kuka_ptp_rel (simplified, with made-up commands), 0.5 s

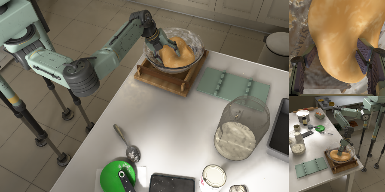R joints 10 104 -90 111 78 -72 154, 629 412 75, 35 31 -88, 66 59 47, 78. Torso joints 588. Base. Camera 1070 -302 912, -39 45 -81, 81 58 -6

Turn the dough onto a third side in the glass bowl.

PTP_REL {A1 -0.10, A2 -0.23, A3 0.25, A4 -0.27, A5 2.23, A6 -1.29, A7 -0.83}
GRIP(61.5)
